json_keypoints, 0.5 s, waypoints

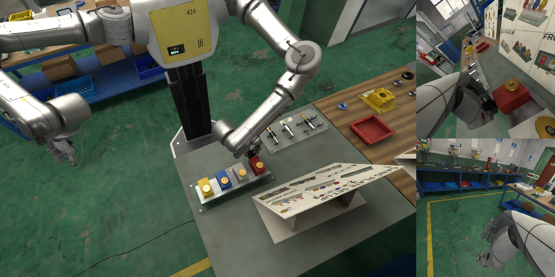R 454 -512 328, 31 -22 -93, -72 -70 -7, 33, tips 15 26 134, 26 75 135, 7 75 135, -11 43 71. L 532 123 79, 5 1 -100, 8 -100 0, 20, tips 16 -32 134, 26 -68 135, 7 -69 135, -11 -46 60. Base. Camera 904 -131 880, -54 11 -84, 33 94 -9
{"right": {"points": [417.6, -485.5, 439.5, 473.4, -493.9, 330.3, 435.6, -530.6, 326.6], "thumb": [14.5, 26.0, 134.0], "index": [25.6, 75.0, 135.4], "middle": [6.6, 75.0, 135.5], "ring": [-10.8, 43.3, 71.0]}, "left": {"points": [525.8, 122.6, 198.6, 533.6, 103.6, 78.7, 530.3, 143.3, 78.8], "thumb": [15.6, -32.4, 133.9], "index": [25.7, -68.3, 135.3], "middle": [7.0, -68.6, 135.1], "ring": [-11.0, -46.5, 60.2]}, "base": [0.0, 0.0, 0.000]}

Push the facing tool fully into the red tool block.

{"right": {"points": [417.7, -485.8, 439.3, 473.6, -494.2, 330.1, 435.6, -531.1, 326.4], "thumb": [13.9, 24.9, 134.1], "middle": [6.5, 74.8, 135.5], "ring": [-10.5, 43.2, 71.0]}, "left": {"points": [536.8, 123.3, 199.5, 545.0, 111.3, 79.7, 543.2, 136.0, 79.7], "thumb": [15.6, -65.5, 119.9], "index": [23.2, -50.5, 128.3], "middle": [6.0, -52.6, 128.2], "ring": [-11.0, -46.7, 61.1]}, "base": [-0.1, 0.0, -0.001]}
